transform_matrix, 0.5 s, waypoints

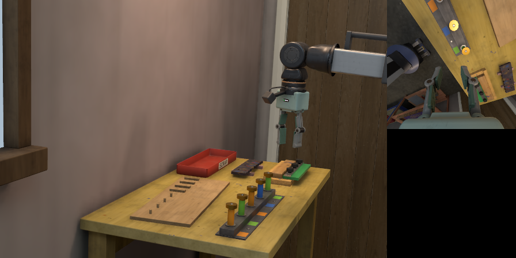R 726 -73 943, 1 0 -100, 89 -46 1, 41. Camera 415 1450 1220, 35 -92 -17, -93 -37 4
matrix: 0.456 0.890 0.006 0.726 0.890 -0.456 -0.003 -0.073 0.000 0.007 -1.000 0.943; gripper: 0.041

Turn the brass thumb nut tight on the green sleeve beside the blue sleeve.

matrix: 0.456 0.890 0.003 0.698 0.890 -0.456 -0.003 -0.070 -0.001 0.004 -1.000 0.956
